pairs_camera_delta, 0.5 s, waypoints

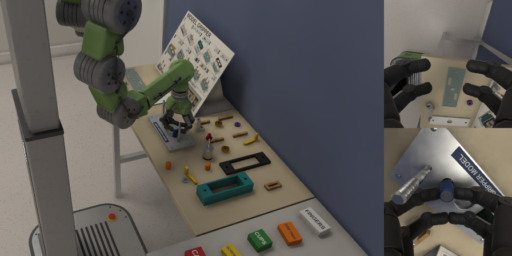R -56 6 1674, -8 80 60, -94 -26 22, 13, tips 18 -15 130, 18 13 131, -18 7 127, -18 -7 127. L -347 -412 1993, -7 79 60, 85 -27 46, 44, tips 18 30 131, 18 -30 131, -18 -30 131, -18 29 130. Base. Camera 1050, 8 -79 -60

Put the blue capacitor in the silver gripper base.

R: position x=-1 y=+6 z=+4 rotation rx=+0.0 ry=+0.0 rz=-0.1 grip=-13 thumb thumb_x=+0 thumb_y=+6 thumb_z=-3 index index_x=+0 index_y=-10 index_z=-5 middle middle_x=+0 middle_y=-2 middle_z=-1 ring ring_x=+0 ring_y=+2 ring_z=-1 | L: position x=+0 y=+0 z=+0 rotation rx=+0.1 ry=+0.0 rz=+0.0 grip=-1 thumb thumb_x=+0 thumb_y=-1 thumb_z=-1 index index_x=+0 index_y=-1 index_z=+0 middle middle_x=+0 middle_y=-1 middle_z=+0 ring ring_x=+0 ring_y=+0 ring_z=+0 | base forward=+0 left=+0 turn_left=+0.0
